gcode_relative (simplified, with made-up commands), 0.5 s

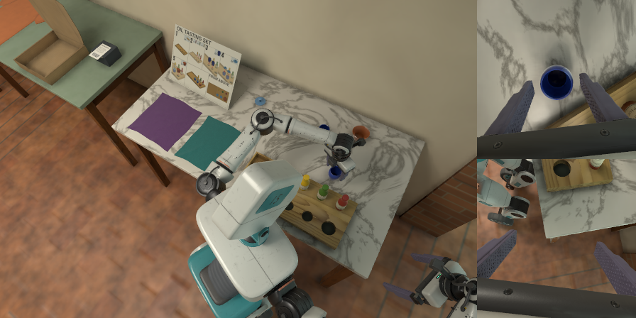R 399 -350 220, -4 42 -91, 100 9 0, 128. L 555 73 65, 15 -1 -99, -6 -100 0, 75. Base. Camera -59 -219 1246, 22 43 -87, 83 -55 -6

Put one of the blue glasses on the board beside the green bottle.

T2 G91 G1 X1.7 Y-0.5 Z-24.2 A0.0 B0.0 C0.0 S71.1
